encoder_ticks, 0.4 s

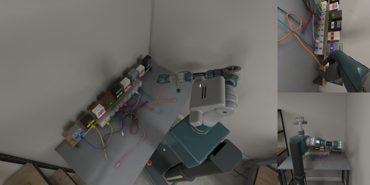R joints 61 78 -91 112 32 -17 -8, 531 -287 153, 59 -27 -76, 42 91 1, 5, tips 14 34 124, 15 61 125, 7 45 63, -10 43 56, -22 41 51. Torso joints 813. Base. Camera 41 323 1119, 44 -33 -83, -60 -80 0
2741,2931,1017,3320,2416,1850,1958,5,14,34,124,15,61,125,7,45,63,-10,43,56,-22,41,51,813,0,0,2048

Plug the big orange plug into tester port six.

2975,2974,869,3295,2983,1839,1430,0,15,42,122,17,52,122,7,45,62,-10,43,56,-22,42,50,813,0,0,2048
